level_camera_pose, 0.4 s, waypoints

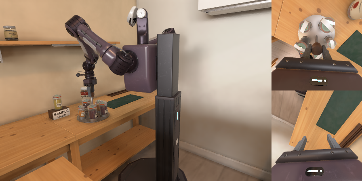R 60 259 1626, 0 100 0, -99 0 13, 73. L -337 322 1181, -1 100 1, 22 0 97, 36. Base. Camera 494, -1 25 97, 100 3 0
R515565657500600500401500513073 L416581545499600501522500597036 B500500500

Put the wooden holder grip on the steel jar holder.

L416581545500600500522501597054
